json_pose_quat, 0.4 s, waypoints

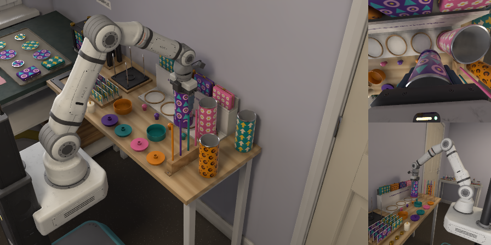R 580 -57 171, 0 -1 -100, 0 -100 1, 72. Base. Camera -421 -1155 1359, 51 56 -66, 74 -67 0
{"arm": {"position": [0.580, -0.057, 0.171], "rotation": [0.004, 1.000, 0.001, -0.001], "gripper": 0.072}, "base": [0.000, 0.000, 0.000]}

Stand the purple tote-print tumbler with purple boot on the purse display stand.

{"arm": {"position": [0.634, -0.026, 0.140], "rotation": [0.000, 1.000, 0.000, 0.000], "gripper": 0.062}}
